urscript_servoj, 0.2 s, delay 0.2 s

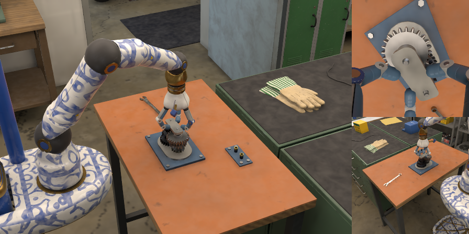R joints 40 30 57 107 -30 60 -92, 483 31 97, -1 -1 -100, -52 85 0, 39, tips 0 -24 132, 29 17 132, -21 12 132. Torso joints 508. Base. Camera -28 -1233 1078, 31 76 -57, 92 -39 -2
servoj([0.6944, 0.5252, 0.9930, 1.8748, -0.5189, 1.0387, -1.5999])
rq_move(185)
set_thumb([0.000, -0.024, 0.132])
set_index([0.029, 0.017, 0.132])
set_middle([-0.021, 0.012, 0.132])
set_torso([0.508])
set_base([0.000, 0.000, 0.0000])

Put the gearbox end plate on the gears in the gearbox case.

servoj([0.6892, 0.5311, 0.9868, 1.8795, -0.5260, 1.0293, -1.5951])
rq_move(212)
set_thumb([0.000, -0.023, 0.132])
set_index([0.025, 0.015, 0.131])
set_middle([-0.019, 0.012, 0.131])
